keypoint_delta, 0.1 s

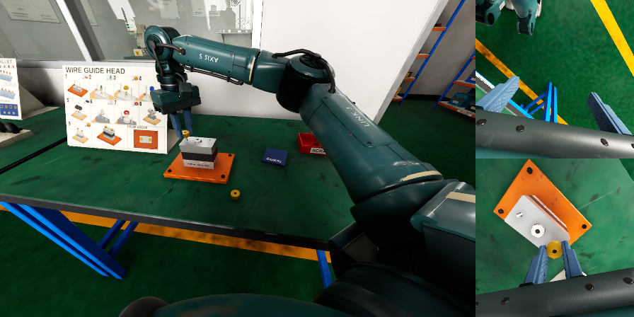R -156 218 418, 0 100 0, -67 0 -74, 23. L -452 104 -61, 0 100 0, -88 0 -47, 110. Base. Head -28 37. Camera 344, 0 60 80, 100 0 0

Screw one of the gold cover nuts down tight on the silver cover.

R500506500484500482515500517 L500500500 B500500500
